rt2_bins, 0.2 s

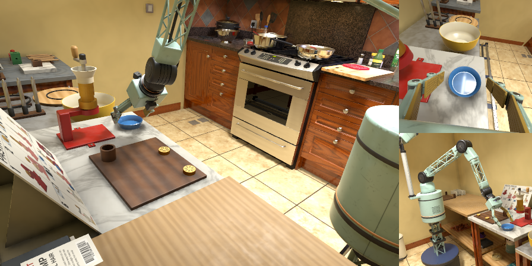R -920 -318 835, -69 1 -72, 1 100 0, 134. Base. Camera 64 -814 1299, -66 61 -44, 65 76 7

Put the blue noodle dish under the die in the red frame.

0 124 129 116 128 127 129 70 128 128 128
